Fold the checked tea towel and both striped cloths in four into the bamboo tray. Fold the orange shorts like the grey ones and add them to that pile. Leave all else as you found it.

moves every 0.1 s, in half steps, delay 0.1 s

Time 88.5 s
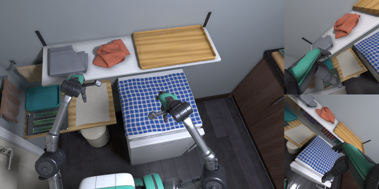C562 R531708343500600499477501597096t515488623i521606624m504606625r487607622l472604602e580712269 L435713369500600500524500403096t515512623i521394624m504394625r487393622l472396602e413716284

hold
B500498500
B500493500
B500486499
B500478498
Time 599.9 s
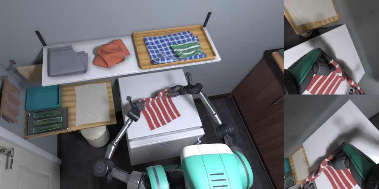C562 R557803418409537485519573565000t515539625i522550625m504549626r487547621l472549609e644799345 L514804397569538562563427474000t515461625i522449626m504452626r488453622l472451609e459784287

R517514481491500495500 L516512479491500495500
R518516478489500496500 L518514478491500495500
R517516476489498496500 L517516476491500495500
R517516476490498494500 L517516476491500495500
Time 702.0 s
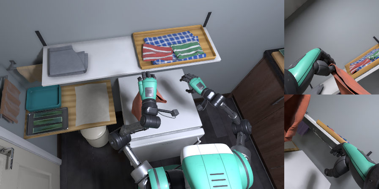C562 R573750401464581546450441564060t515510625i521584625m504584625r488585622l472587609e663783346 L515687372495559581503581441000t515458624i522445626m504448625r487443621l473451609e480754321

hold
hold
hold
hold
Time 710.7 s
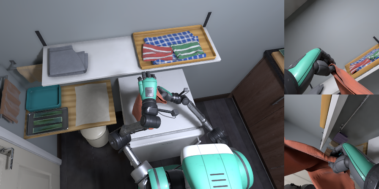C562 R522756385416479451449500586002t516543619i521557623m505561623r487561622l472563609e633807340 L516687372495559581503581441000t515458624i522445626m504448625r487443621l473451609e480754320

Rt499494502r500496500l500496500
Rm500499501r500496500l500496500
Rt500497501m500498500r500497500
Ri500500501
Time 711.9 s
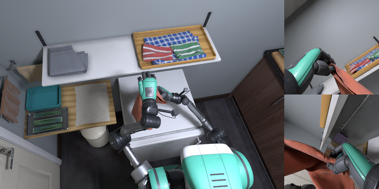C562 R522756385416479451449500586010t515532624i521556625m505558625r487552622l473554609e633807340 L516687372495559581503581441000t515458624i522445626m504448625r487443621l473451609e480754320

Rm499499500r500499500l500499500
Rt500501500i500499500
Rm500498500
Rl500499500
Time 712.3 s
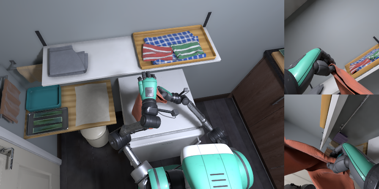C562 R522756385416479451449500586009t515532624i521555625m504557625r487551622l473553609e633807340 L516687372495559581503581441000t515458624i522445626m504448625r487443621l473451609e480754320

Rr500499500
Rt500501500i500499500
hold
Rm500499501l500499500
Rr500499500
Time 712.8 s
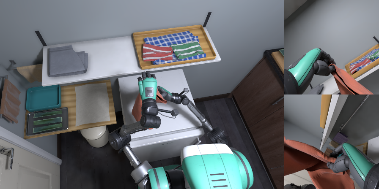C562 R522756385416479451449500586007t515533624i521554625m504556625r487550622l473552609e633807340 L516687372495559581503581441000t515458624i522445626m504448625r487443621l473451609e480754320

Rt500501500i500499500
Rm500499500r500498499l500499500
hold
Rt500501500i500499500m500499500l500499500
Rr500499500
Rt500503499i500498499m500498499l500499500
Rt500508498i500495499m500497499r500499500
Rt501513496i500493498m500496498
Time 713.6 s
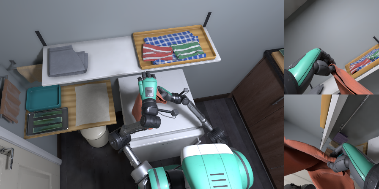C562 R522756385416479451449500586001t515536624i521552625m504553625r487548621l472550610e633807340 L516687372495559581503581441000t515458624i522445626m504448625r487443621l473451609e480754320

Rt501515495i500492497m500496498
Ri499491497r500499500l500499500
Rm500496499
hold
Rt502514495
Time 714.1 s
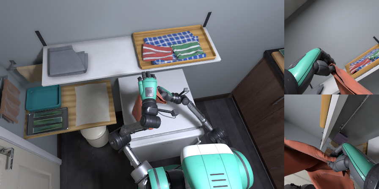C562 R522756385416479451449500586000t514538624i521551626m504551625r487547621l472549610e633807340 L516687372495559581503581441000t515458624i522445626m504448625r487443621l473451609e480754320

Rt502515495
Ri500491496m500496498
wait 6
R506496499504500498500 L498500496500502500500
R514494502505502496500 L497500495500504500500
R524490504507504492500 L497500493500506500500
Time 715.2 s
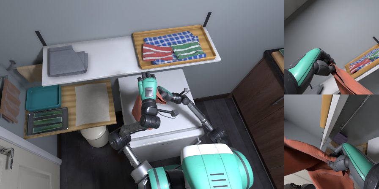C562 R523756385415481450450500586000t515539624i522551625m503551625r487547621l472549610e633807340 L515688371496559581503581441000t515458624i522445626m504448625r487443621l473451609e480755320

R531488505511504490500 L496502491500508500500
R539484508514504489500 L494504487500508500500
R545482510517504485500 L493506486500510500500
R546478509518506482500 L493506486500512500500
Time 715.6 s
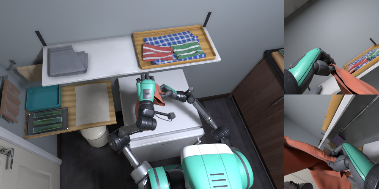C562 R530754386413491452452496588000t515539624i522551625m503551625r487547621l472549610e639804342 L514688369500559581499581441000t515458624i522445626m504448625r487443621l473451609e479756320

R546476509518506482500 L493508486498512501500
R546476507517506485500 L494510487498512501500
R544476508517504485500 L494510487498512501500
R543474506517504485500 L495510489499512498500
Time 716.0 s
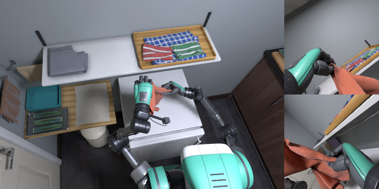C562 R539750388411508456455490589000t515539624i522551625m503551625r487547621l472549610e648798345 L513691367507559580494580441000t515458624i522445626m504448625r487443621l473451609e478760319

R543472506519504484500 L495512489499512498500
R543472506519506484500 L497514488500512500500
R542472504519506484500 L497514490498512501500
R539470503516506483500 L498514492498512501500
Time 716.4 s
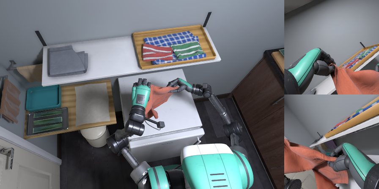C562 R548745390411524461457484589000t515539624i522551625m503551625r487547621l472549610e654792346 L513693364515559579489580442000t515458624i522445626m504448625r487443621l473451609e477764318

R539470503516504483500 L498516492498512501500
R539468503519504484500 L500518491500512500500
R539468503519506484500 L500518491500512500500
R537468502517506485500 L501518493498512501500
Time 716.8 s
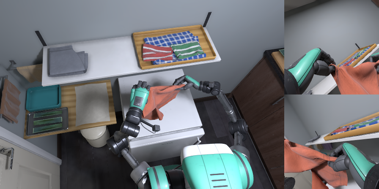C562 R558738391414540470458476588000t515539624i522551625m503551625r487547621l472549610e660783348 L513698363522560577483580442000t515458624i522446626m504448625r487443621l473451609e477769317

R536468500517506485500 L502518495498512501500
R536466500517506485500 L504520494500512500500
R535466499518506482500 L504520494500512500500
R533466500518504482500 L505522496498514501500
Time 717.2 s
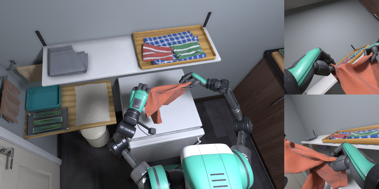C562 R565733392417551478459471586000t515539624i522551625m503551625r487547621l472549610e663778348 L514701362528560575479580444000t515458624i522446626m504448625r487443621l473451609e477773317

R531464500517504485500 L505522496497512499500
R530464499517506485500 L507522497497512499500
R530464497517506485500 L509522496500512500500
R530464497519506484500 L510522497500512500500
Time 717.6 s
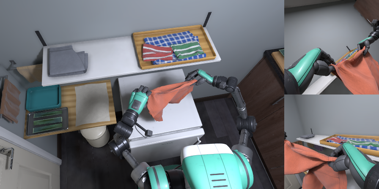C562 R571726392423563489459465584000t515539624i522551625m503551625r487547621l472549610e665771348 L515706361535561571474579445000t515458624i522446626m504448625r487443621l473451609e478778317

R528464498517506485500 L510522497498512501500
R522468496515504486500 L508520498498510501500
R518474496512504488500 L506516499500508500500
R513480496509504491500 L504512500500506500500
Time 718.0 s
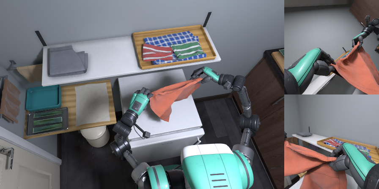C562 R577720392430572499457459581000t515539624i522551625m503551625r487547621l472549610e666764348 L517711360540562568469579447000t515458624i522446626m504448625r487443621l473451609e480783316

R510484497506502495500 L504508500
hold
R502496499502500499500
L500498500500502500500
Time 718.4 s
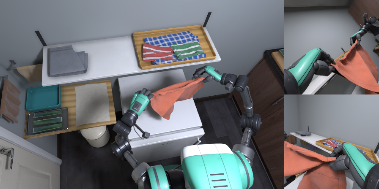C562 R579717392433574503457458580000t515539624i522551625m503551625r487547621l472549610e666761348 L518712360541562567468579447000t515458624i522446626m504448625r487443621l473451609e481785316

hold
L499498498500500500500
hold
hold
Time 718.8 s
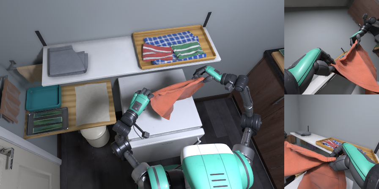C562 R578717392433574503457458580000t515539624i522551625m503551625r487547621l472549610e667761348 L518712360542562567468579448000t515458624i522446626m504448625r487443621l473451609e481785316

hold
L500500500
hold
hold
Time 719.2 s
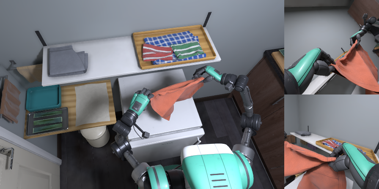C562 R578717392433574503457458580000t515539624i522551625m503551625r487547621l472549610e667761348 L518712361542562567468579447000t515458624i522446626m504448625r487443621l473451609e481785316

hold
hold
hold
hold
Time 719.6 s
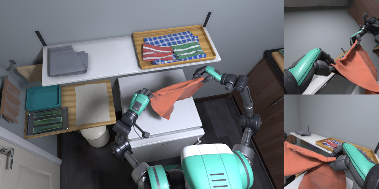C562 R579717392433574503457458580000t515539624i522551625m503551625r487547621l472549610e667761348 L518712361542562567468579447000t515458624i522446626m504448625r487443621l473451609e481785316

hold
hold
hold
hold
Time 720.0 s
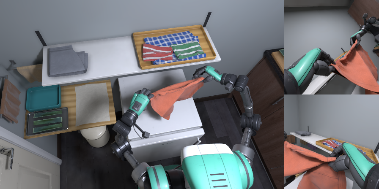C562 R578717392433574503457458580000t515539624i522551625m503551625r487547621l472549610e667761348 L518712361542562567468579447000t515458624i522446626m504448625r487443621l473451609e481785316

hold
hold
hold
hold
hold
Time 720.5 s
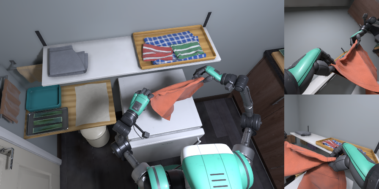C562 R578717392433574503457458580000t515539624i522551625m503551625r487547621l472549610e667761348 L518712361542562567468579447000t515458624i522446626m504448625r487443621l473451609e481785316

hold
hold
hold
hold
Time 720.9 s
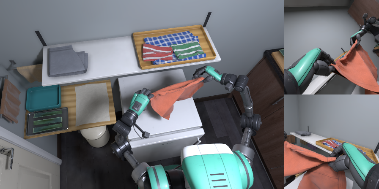C562 R578717392433574503457458580000t515539624i522551625m503551625r487547621l472549610e667761348 L518712361542562567468579447000t515458624i522446626m504448625r487443621l473451609e481785316

R496500497 L496500497
R492500497 L491500495
R487502495e500494500 L486502494
R481502493 L482502491
R478506491 L477504489
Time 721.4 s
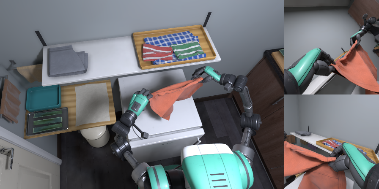C562 R577718391433574503457458580000t515539624i522551625m503551625r487547621l472549610e666761349 L517713360542561567468579448000t515458624i522446626m504448625r487443621l473451609e480785316

R474506488 L472504489
R472508489 L472506489500502500500
R473508491 L474508488
R473510491500498500500 L475508490
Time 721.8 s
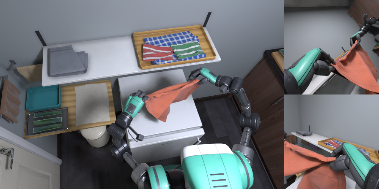C562 R572719389433574503457457580000t515539624i522551625m503551625r487547621l472549610e665761349 L511714358542561567468579448000t515458624i522446626m504448625r487443621l473451609e479787314

R475510490 L475508490
R475512490 L475510490
R476512492 L476510487
R478512491 L477510489
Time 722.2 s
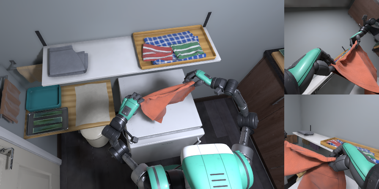C562 R566721388433574503456457579000t515539624i522551625m503551625r487547621l472549610e662761350 L506716356542561567467579448000t515458624i522446626m504448625r487443621l473451609e478789312

R478512491 L480510490
R480512490 L480510490500502500500
R480512492 L480512490
R480514492500498500500 L480512492
